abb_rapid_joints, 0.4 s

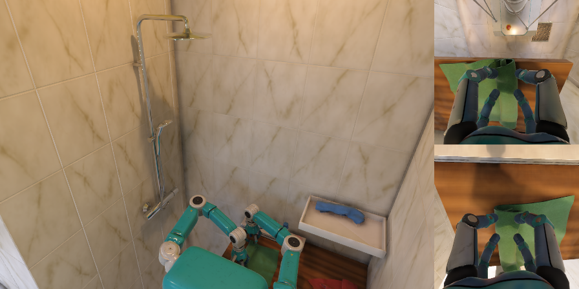R joints 95 18 -68 70 -93 100 26, 492 2 63, 1 -8 -100, -70 -71 6, 41, tips 0 -28 122, 26 0 122, 0 27 122, -26 0 122. L joints 101 30 -76 120 -85 79 -115, 295 -3 63, 1 -10 -99, -70 71 -8, 41, tips 0 28 122, 28 0 122, 0 -27 122, -27 0 122. Torso joints 331. Base. Camera -615 -357 1357, 77 42 -49, 47 -88 0
T_ROB_R: MoveAbsJ [95.0,17.7,-67.6,70.3,-93.4,99.6,25.7], vmax, fine, tool0;
T_ROB_R: g_MoveTo 41.1;
T_ROB_R: Set_thumb [0.0,-27.9,122.5];
T_ROB_R: Set_index [26.2,0.0,122.1];
T_ROB_R: Set_middle [0.0,26.6,121.9];
T_ROB_R: Set_ring [-26.3,0.0,122.0];
T_ROB_L: MoveAbsJ [101.2,30.4,-75.7,120.5,-84.5,78.6,-114.9], vmax, fine, tool0;
T_ROB_L: g_MoveTo 41.1;
T_ROB_L: Set_thumb [0.0,27.7,122.4];
T_ROB_L: Set_index [27.5,0.0,122.1];
T_ROB_L: Set_middle [0.0,-26.8,122.3];
T_ROB_L: Set_ring [-27.3,0.0,122.3];
Set_torso [330.6];
Set_base [0.0,0.0,0.0];

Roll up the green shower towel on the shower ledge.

T_ROB_R: MoveAbsJ [96.8,13.7,-69.5,65.1,-93.9,101.2,24.8], vmax, fine, tool0;
T_ROB_R: g_MoveTo 45.5;
T_ROB_R: Set_thumb [0.0,-29.5,123.0];
T_ROB_R: Set_index [29.9,0.0,122.9];
T_ROB_R: Set_middle [0.0,29.6,122.9];
T_ROB_R: Set_ring [-29.9,0.0,122.8];
T_ROB_L: MoveAbsJ [98.8,33.9,-75.3,124.0,-86.6,76.3,-115.0], vmax, fine, tool0;
T_ROB_L: g_MoveTo 45.7;
T_ROB_L: Set_thumb [0.0,29.4,123.2];
T_ROB_L: Set_index [30.1,0.0,122.9];
T_ROB_L: Set_middle [0.0,-29.8,123.1];
T_ROB_L: Set_ring [-29.5,0.0,123.1];
